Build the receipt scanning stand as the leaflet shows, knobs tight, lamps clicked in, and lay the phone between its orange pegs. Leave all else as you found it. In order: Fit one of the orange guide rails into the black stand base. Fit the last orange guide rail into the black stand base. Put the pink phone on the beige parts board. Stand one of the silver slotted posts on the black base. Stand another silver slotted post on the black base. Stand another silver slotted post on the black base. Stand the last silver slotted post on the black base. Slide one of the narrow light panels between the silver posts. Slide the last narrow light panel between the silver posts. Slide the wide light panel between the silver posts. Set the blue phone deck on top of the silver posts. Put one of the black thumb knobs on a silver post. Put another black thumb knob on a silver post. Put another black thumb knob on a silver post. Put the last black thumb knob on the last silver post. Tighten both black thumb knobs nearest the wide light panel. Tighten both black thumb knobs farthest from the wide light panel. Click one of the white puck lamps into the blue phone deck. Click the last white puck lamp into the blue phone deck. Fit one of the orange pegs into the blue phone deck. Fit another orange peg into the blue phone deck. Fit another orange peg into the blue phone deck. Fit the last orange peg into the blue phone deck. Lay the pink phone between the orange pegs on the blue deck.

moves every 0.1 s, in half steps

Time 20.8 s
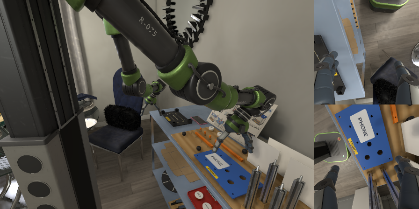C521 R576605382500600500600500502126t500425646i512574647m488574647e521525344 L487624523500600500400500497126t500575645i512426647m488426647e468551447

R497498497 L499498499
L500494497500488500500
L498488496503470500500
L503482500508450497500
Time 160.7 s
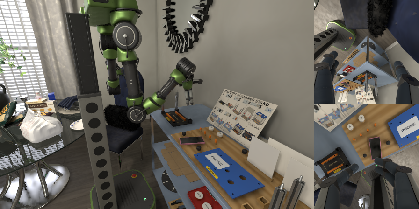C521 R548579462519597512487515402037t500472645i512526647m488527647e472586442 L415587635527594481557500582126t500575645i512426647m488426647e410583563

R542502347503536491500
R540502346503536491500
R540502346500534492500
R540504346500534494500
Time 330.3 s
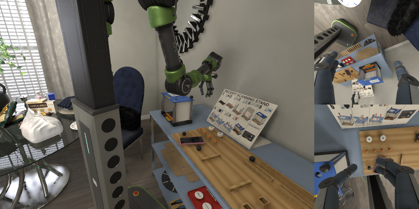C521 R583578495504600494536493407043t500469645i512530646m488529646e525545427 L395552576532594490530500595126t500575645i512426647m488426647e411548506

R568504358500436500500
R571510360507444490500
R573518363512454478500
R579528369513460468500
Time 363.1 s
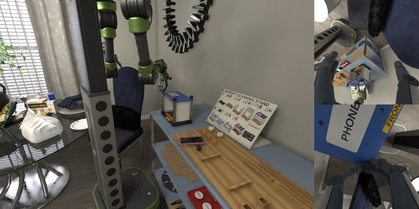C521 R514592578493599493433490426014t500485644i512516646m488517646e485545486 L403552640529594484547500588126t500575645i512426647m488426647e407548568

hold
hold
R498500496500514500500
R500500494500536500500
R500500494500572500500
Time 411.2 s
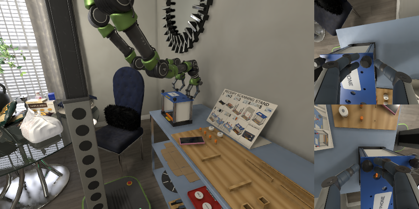C521 R567592529484598493411483459033t500474645i512524646m488524646e499530464 L547592588482598498598518511033t500526645i512475647m488476646e463529548

Rt500505500i500495500 Lt500495500
Rt500505500m500495500 Lt500495500i500505500m500504500
Rt500505500i500495500m500495500 Lt500495500i500506500m500504500
Rt500505500i500495500m500495500 Lt500495500i500505500m500504500
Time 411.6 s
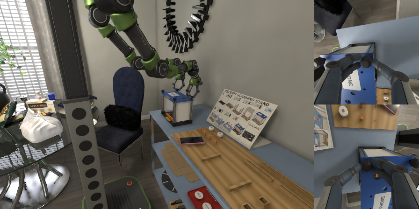C521 R566592529484598493411482459023t500480645i512519646m488519647e499530464 L547592588482598498598519511022t500520646i512481647m488480646e463529548

Rt500499500i500495500m500501500 Lt500499500i500506500m500505500
Rt500502499i500499499m500499499 Lt500498499i500502499m500501500
Rt500506498i500497499m500496499 Lt500494498i500504498m500503499
Rt500508498m500495499 L499498499t500490496i500506497m500505498
Ri500496499
Ri500495498m500495498 Lt500491497i500507498m500506498
Rm500494498
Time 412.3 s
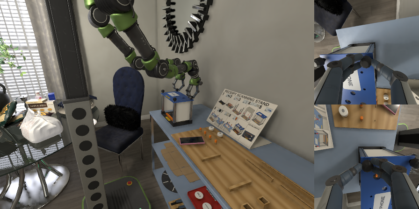C521 R566592529484598493411482459019t500481645i512518646m488518646e499530464 L547592589482598498598519510019t500518645i512483647m488482647e463529548

Lm500507498
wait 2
R497498497500522500500t500507498 L498496496500522500500
R498498496500548500500i500495498 L498496496501548501500
R497498494500584500500 L497496494500586503500
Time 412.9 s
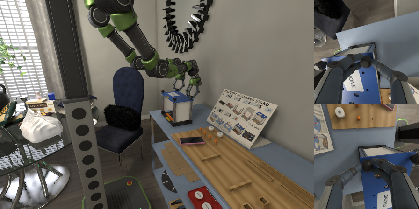C521 R566592529483598495406482471019t500482645i512518646m488518646e498530464 L547592588481598501598519497018t500518645i512483647m488482647e463529548

R498498493500614500500 L496496493499614501500
R498498493500634500500t500506498i500496499m500495499 L496498493499634501500
R498498493499644499500i500495499 L496496493499644499500
R497498492497648500500t500507497m500493498 L496496493499650499500
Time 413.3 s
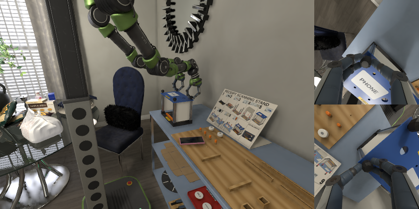C521 R566592528483598507409481537019t500482645i512518646m488519647e500528467 L547592588485598514574520436018t500518645i512483647m488482647e465526551

R496498493497650500500t500508497i500493498 L496496493499650499500
R496498493497650500500 L496496493497650500500
R494498495497650500500 L494498495499650501500
R494498495497650500500 L493496496499650501500
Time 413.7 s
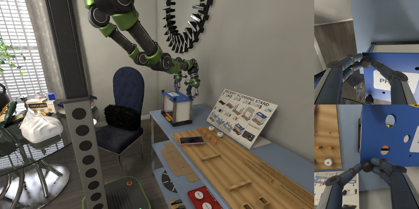C521 R566592528491598516454481587019t500482645i512518646m488518647e504522471 L547592588497598520515520403018t500518645i512483647m488482647e469522553

R494498495497648500500 L493496496499650501500
R494498495497648500500 L491496497499650501500
R493498496497648500500 L493496499499650501500
R494498497499650501500 L493498499499650501500
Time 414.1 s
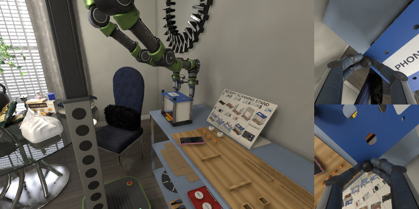C521 R565592529507598517539482590019t500482645i512518646m488518647e508516474 L546592588514598515433520428018t500518645i512483647m488482647e474517554

R494498497499650501500 L494496500500650503500
R494498497499650501500 L494496500500650503500
R494498497499650501500 L494496500500652503500
R496498499500650503500 L496498502500652503500
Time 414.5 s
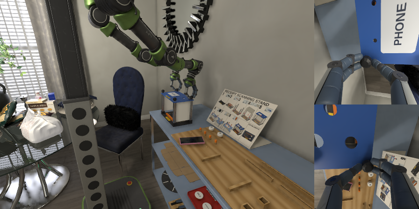C521 R565592529517598506592482536019t500482645i512518646m488518647e510515473 L546592589520598500402520498018t500518645i512483647m488482647e475516552

R496498499501650501500 L496498502501652501500
R496498502501650501500 L499496501501650501500
R496498502501650501500 L499496501501650501500
R499498501501650501500 L499496501501650501500
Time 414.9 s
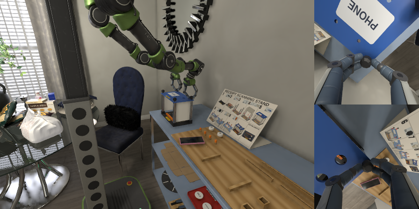C521 R565592529516598492590482459019t500482645i512518646m488518647e509520469 L546592589514598486430520568018t500518645i512483647m488482647e473520550

R500498500501650501500 L500498500503650500500
R500498500501650501500 L500498500503650500500
R500498500501650501500 L501496499503650500500
R501498499501650499500 L501496499503650500500
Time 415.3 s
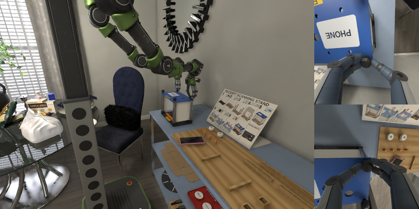C521 R566592529505598483533482407019t500482645i512518646m488518647e505526465 L547592589499598480500520598018t500518645i512483647m488482647e468525547

R500498500501642499500 L501496499503644500500
R500498500501604499500 L503496500503606497500
R500498500501562499500 L500496500503562497500
R499498499501526499500
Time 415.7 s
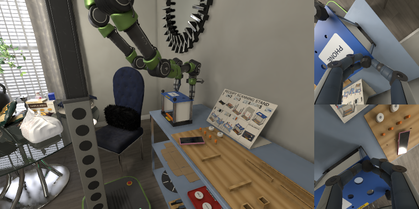C521 R566592529496598483481482403019t500482645i512518646m488518647e501529463 L547592589490598484551519584018t500518645i512483647m488482647e465528547

Rt500504499i500496499m500494498
hold
Rt500505499
Rt500504499i500497499m500496499 Lt500494498i500506498m500505498
Rt500501500i500499500m500499500 Lt500498499i500502499m500502499
R497498497500498500500t500499500i500501500m500501500 L497496497500498500500t500501500i500499500m500499500
R497498497500494500500t500498500i500502500m500502500 L497496497500494500500t500502500i500498500m500498500
